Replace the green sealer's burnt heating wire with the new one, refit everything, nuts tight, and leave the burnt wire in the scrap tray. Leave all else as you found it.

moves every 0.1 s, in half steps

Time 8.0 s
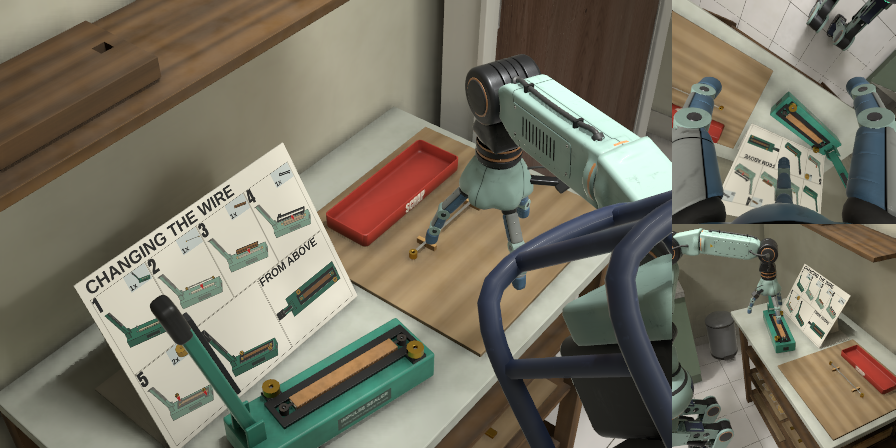C541 R544727496501600500436500423142t500418647i571541647m429541647e578661417

hold
B501499500
B502496500
B503491500
B505486499
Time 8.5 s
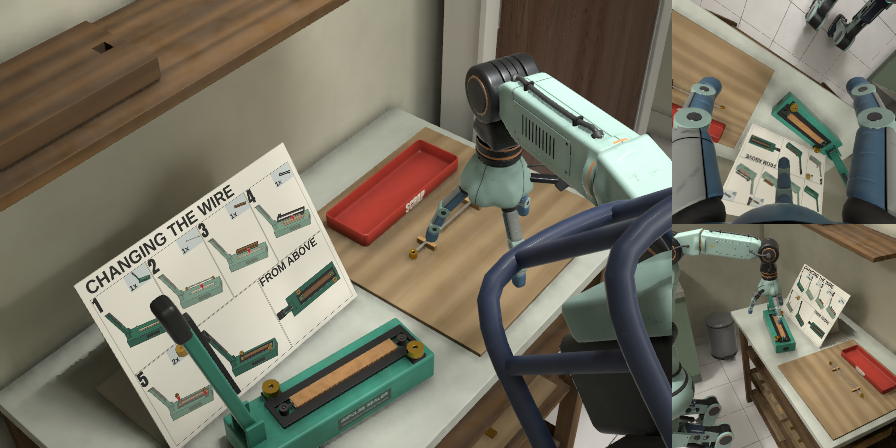C541 R545727498501600500436500423142t500418647i571541647m429541647e579660419

B508482499
B509478499
B511474499
B512471499
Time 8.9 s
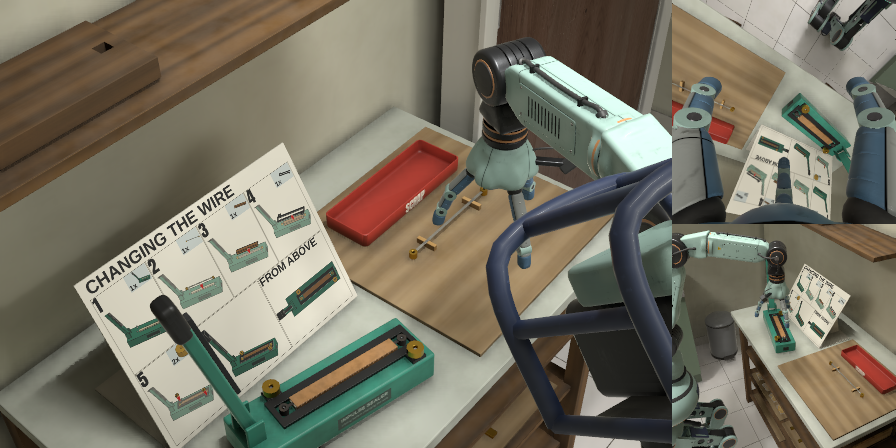C541 R548727506501600500435500424142t500418647i571541647m429541647e582660428

B513468499
B514466499
B515465499
B515464499
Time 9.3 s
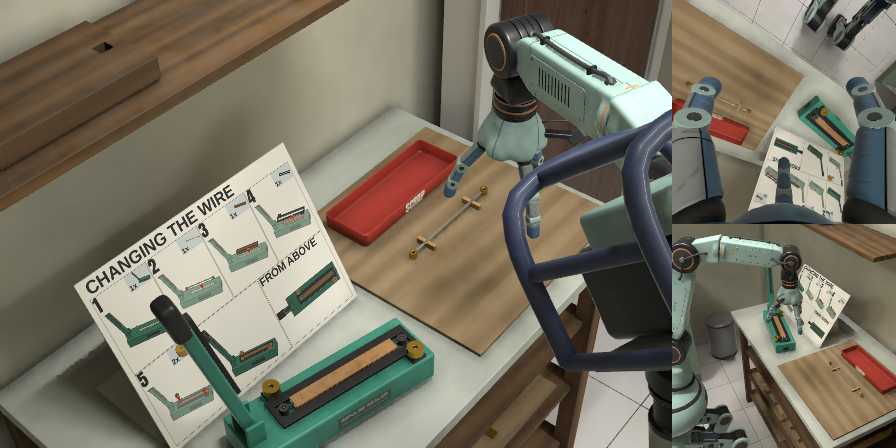C541 R553727521501600500435500424142t500418647i571541647m429541647e587661443

B515462498
B516462498
B516462499
B515464499
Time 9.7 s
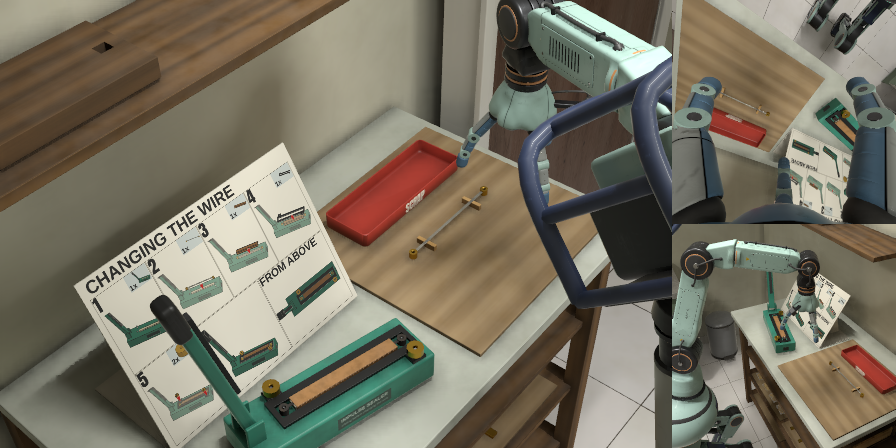C541 R559727538501600500435500424142t500418647i571541647m429541647e592661460

B514466499
B513468498
B512470499
B511473499
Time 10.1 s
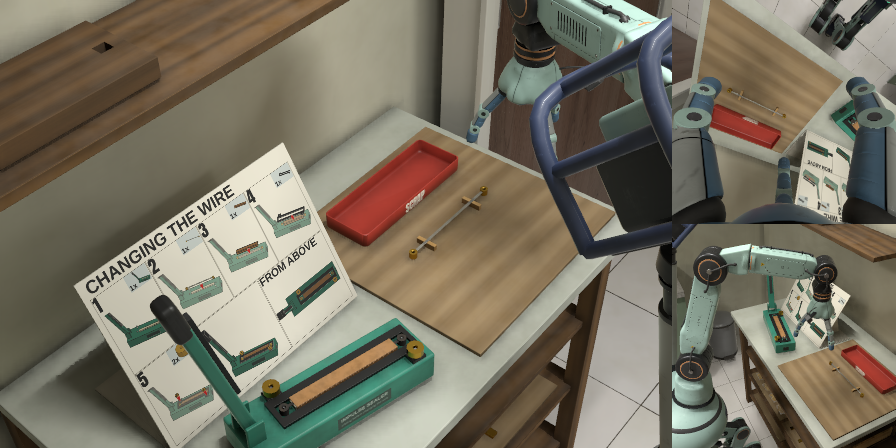C541 R564727555501600500435500424142t500418647i571541647m429541647e597661475

B510477499
B508480499
B506484500
B505489500
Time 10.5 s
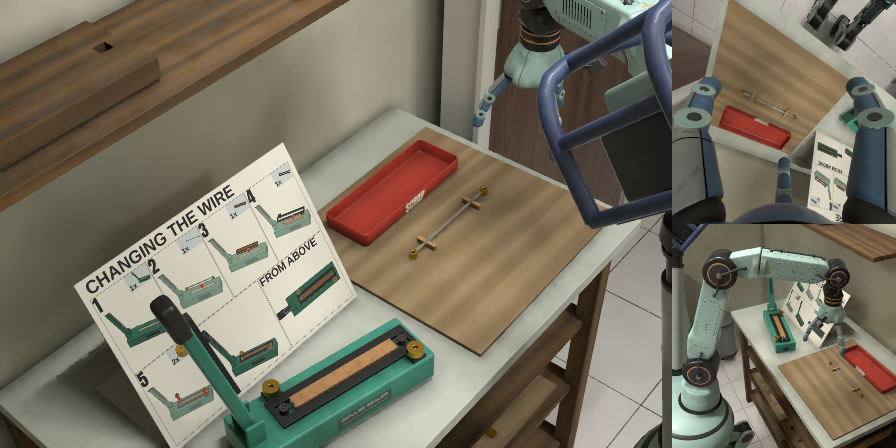C541 R568727564501600500434500425142t500418647i571541647m429541647e600661484

B503494499
hold
hold
hold
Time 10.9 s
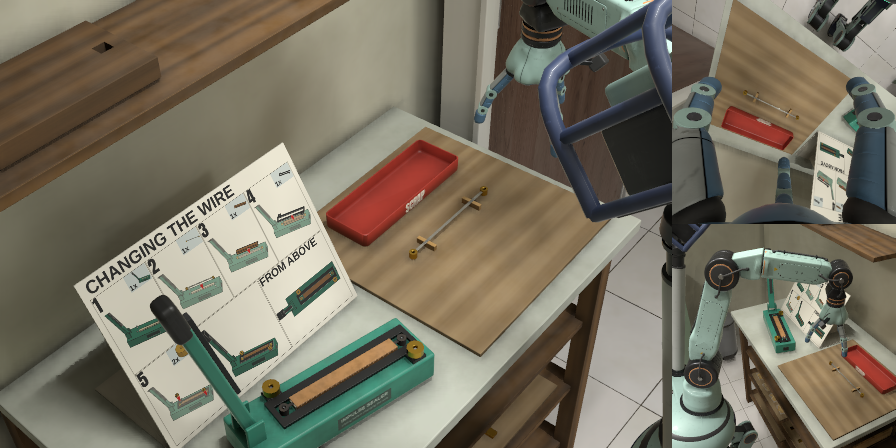C541 R568727566501600500434500425142t500418647i571541647m429541647e601661486

hold
R499500498500502500500t500501500i499500500m501500500
R495502492500514500500t500512500i490494500m510494500
R488506482500530500500
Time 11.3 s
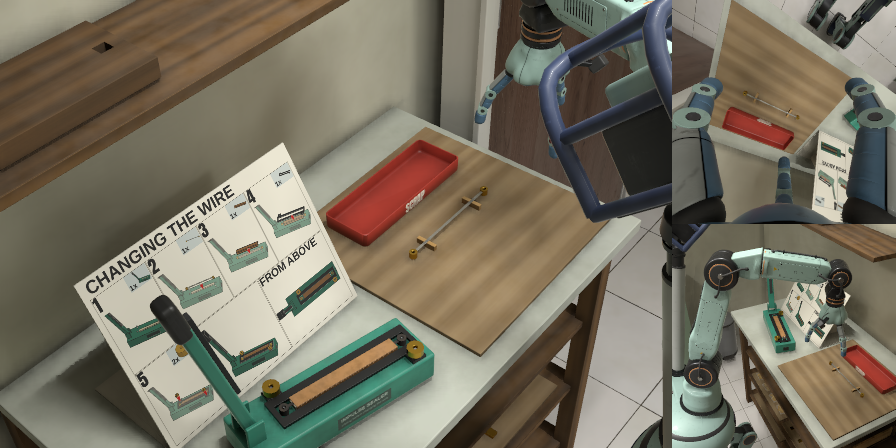C541 R568727565501600500431500428139t500422647i567539647m433539647e601660485

R474514464500556500500t500510499i491495499m509495499
R463520448498580501500t500507499i491495499m509495499
R458522436498596501500t500506500i490495500m510495500
R456522433498604501500t500505500i490494500m510494500
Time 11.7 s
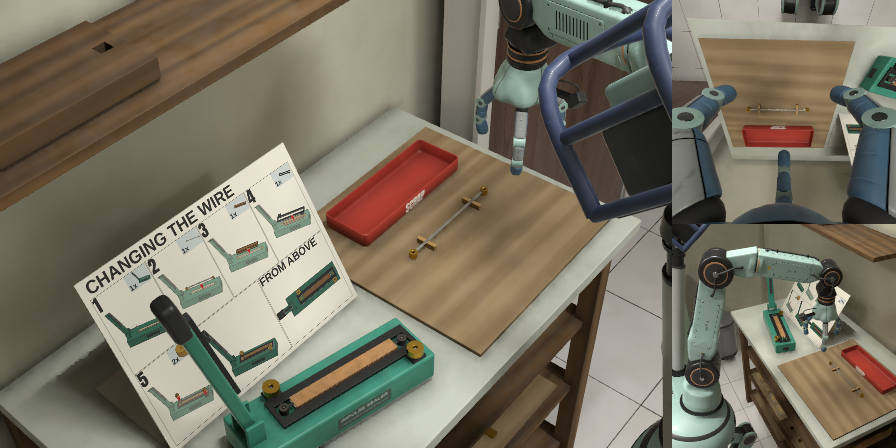C541 R561731555501600500403501474111t500435646i554531646m446531646e603659480

R453524433498608501500t500506500i489494500m511494500
R453524433498608501500t500507500i490494500m510494500
R455524431498606501500t500508500i490494500m510494500
R455524431498606501500t500509500i490494500m510494500
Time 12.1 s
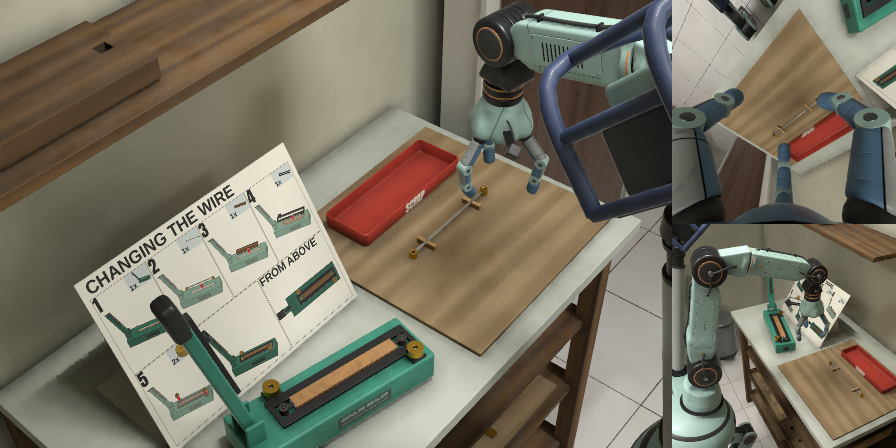C541 R552736542501600500410500543089t500442646i543525647m457525647e606658475

R454524434497606502500t500509500i490494500m510494500
R454524434497606502500t500509500i490494500m510494500
R456522433498606501500t500512500i490494500m510494500
R454522434498606501500t500512500i490494500m510494500
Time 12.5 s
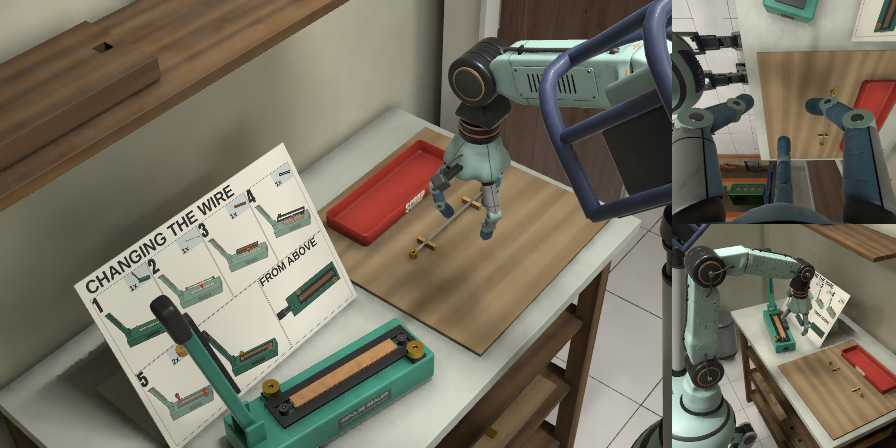C541 R541742526500600500478500597059t500456647i530517647m470517647e607657474

R453524433498608501500t500512500i495497500m504497500
R453526433498606501500t500512500i496498500m504498500
R455526431497604502500t500501499i497499499m503499499
R453530433497606502500t500504499i490494497m510494497
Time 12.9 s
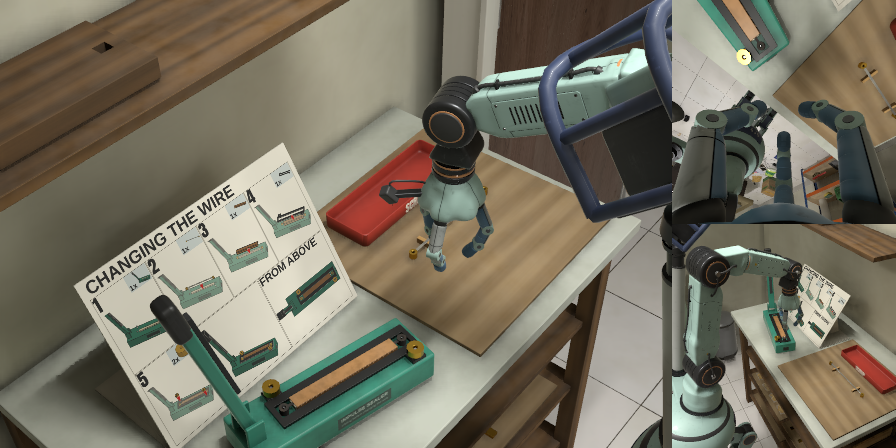C541 R531747511500600500554500584041t500469646i523514647m476514647e605658476

R454540434498608501500t500502500i498499500m502499500
R456550436498602501500t500509498i493496497m507496497
R461568444498590501500t500502501i504502502m496502502
R470578455498570501500t500501500i500499500m501500500
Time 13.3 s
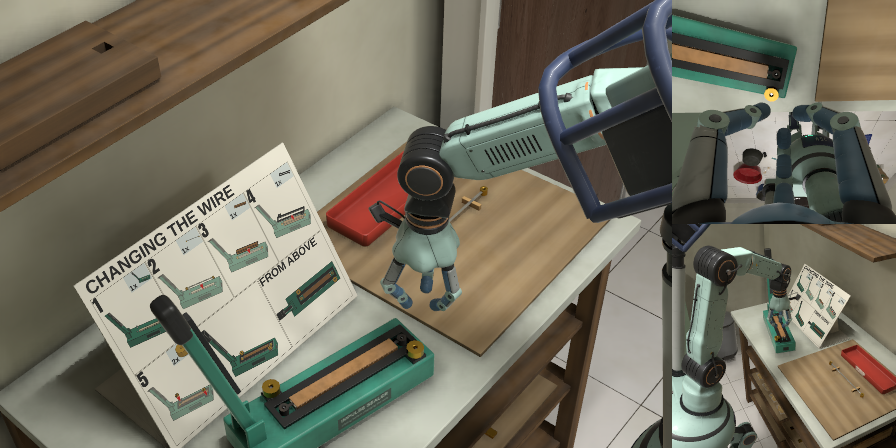C541 R521759498500600501597500524028t500474645i518510645m482510645e597660478

R482570473498542501500t500500501i505503502m495503502
R493554490500520500500
R499530498
R500512500
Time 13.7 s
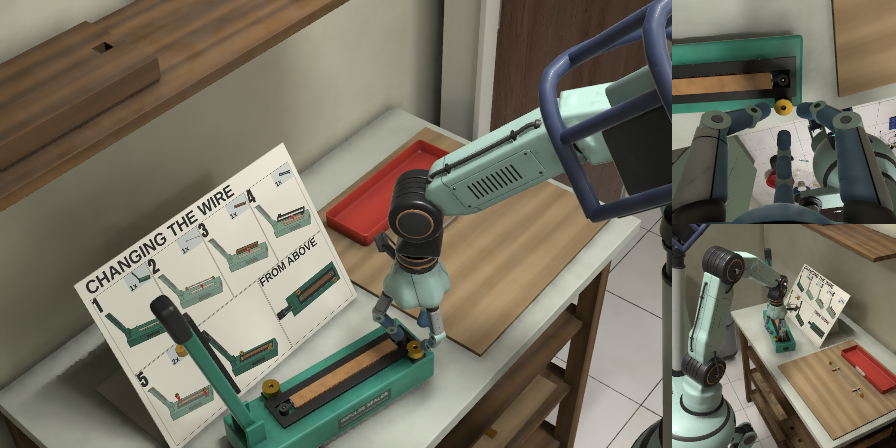C541 R519770494501600501600499504035t500474646i522513647m478513647e591662479

R500504500499500503500
hold
hold
hold
hold
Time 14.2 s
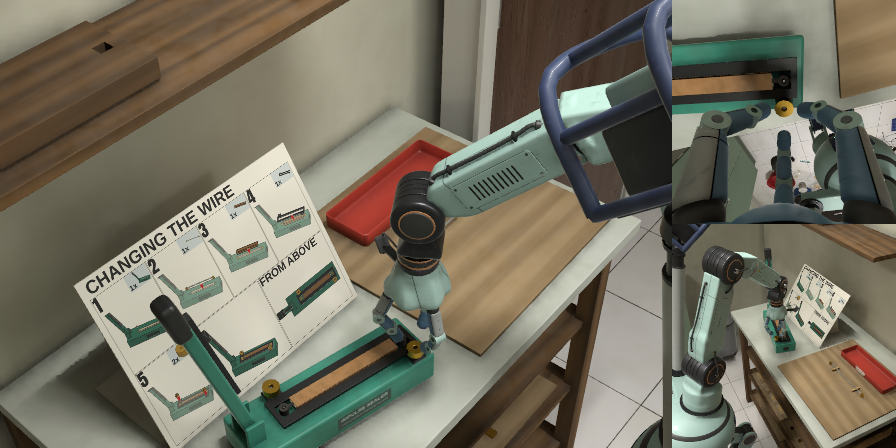C541 R519771494499600501600500504036t500474646i522513647m478513647e591662479

R500508500
R501516502
R501524502
R502530499
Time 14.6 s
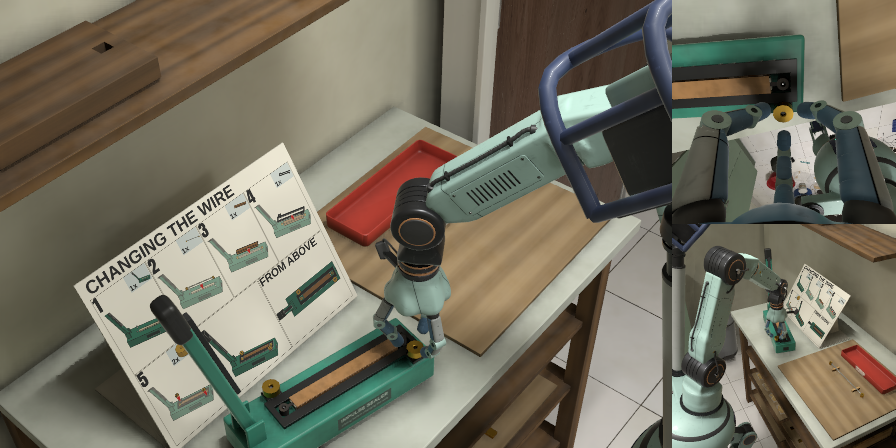C541 R519775494500600501600500504036t500474646i522513647m478513647e589662480

R500526500
R500518500
R500510500
hold
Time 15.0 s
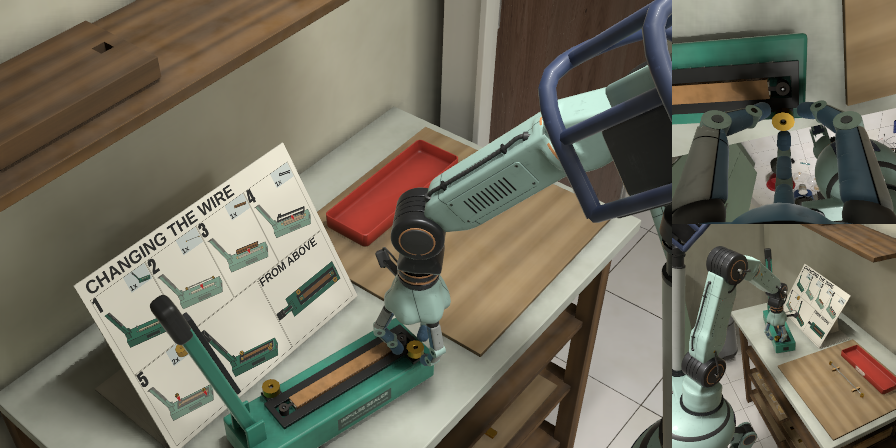C541 R519778494499600501600501504036t500474646i522513647m477513647e587663480

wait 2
R500502500t500504500i496497500m504497500
R500504500
Rt500504500i495497500m505497500
R500502500500496500500t500504501i495497500m505497500
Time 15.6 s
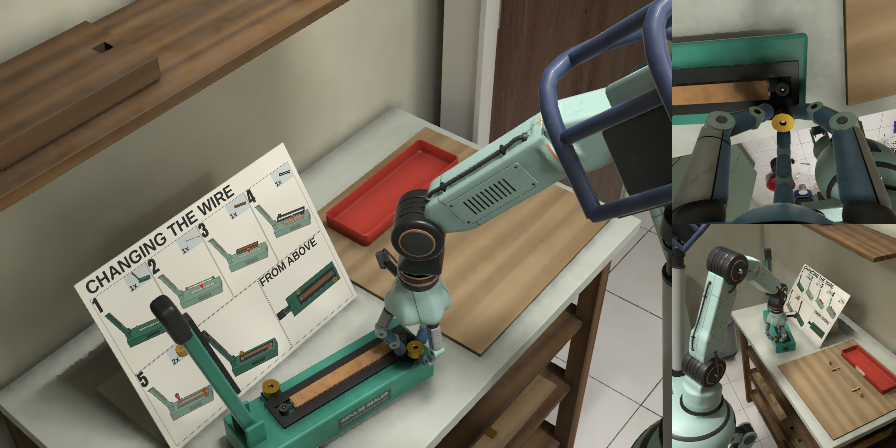C541 R519779494499600501600500504028t500478646i519511647m481511647e587663481

R500500500500486500500t500504501i495498500m505497500
R500500500500476500500t500499500i495497500m500500499
R500500500500470500500t500506497i493496496m508496496
R500502500500470500500t500512494i487492492m515492492
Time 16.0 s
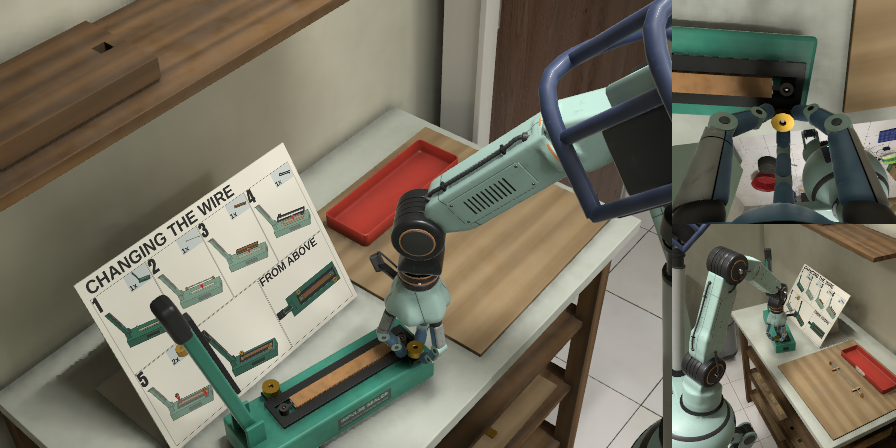C541 R519779494499600501599500517024t500479647i516510648m482510647e587663481

R500500500500470500500i487491492m515492493
R500500500500470500500i488491493
R500500500500470500500i489491493m515494493
R500498500500470500500t500511495i489489493m516495493
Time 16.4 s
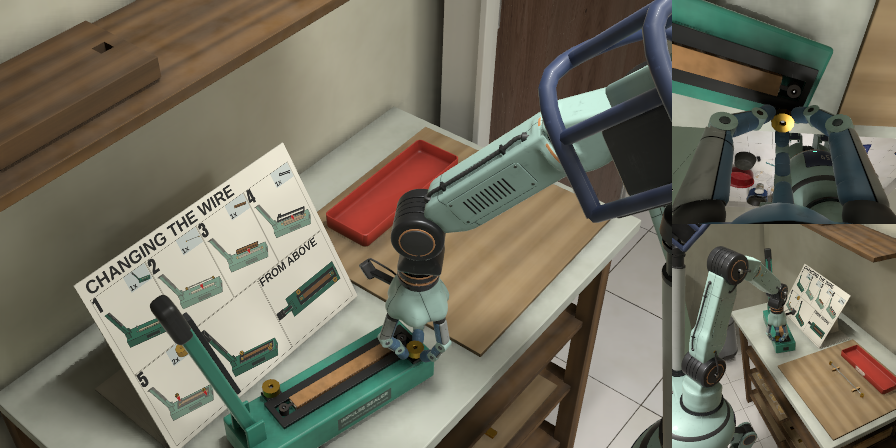C541 R519779494499600500591500541021t500480646i514511646m482507646e586663481

R500498500500470500500t500513494i488487491m518495491
R500500500501470502500t500514493i486485490m520494490
R500500500501470502500t500515493i486484489m521495489
R500498500500470500500i487483490m522496490
